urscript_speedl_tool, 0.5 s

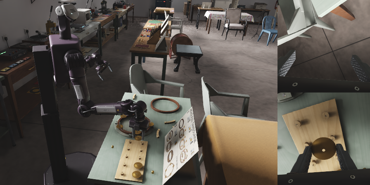R 28 865 1109, 0 100 0, 95 0 -32, 48. L -258 778 1881, 37 88 30, -58 47 -67, 110. Base. Camera 973, 2 45 89, 100 -3 0

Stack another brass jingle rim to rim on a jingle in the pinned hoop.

speedl(in_tool([0.201, -0.091, 0.001, 0.00, -0.01, 0.00]), a=5) # right
rq_move(167) # right
speedl(in_tool([-0.001, 0.000, 0.001, 0.00, 0.00, 0.00]), a=5) # left
rq_move(0) # left
set_base([0.000, 0.000, 0.000])
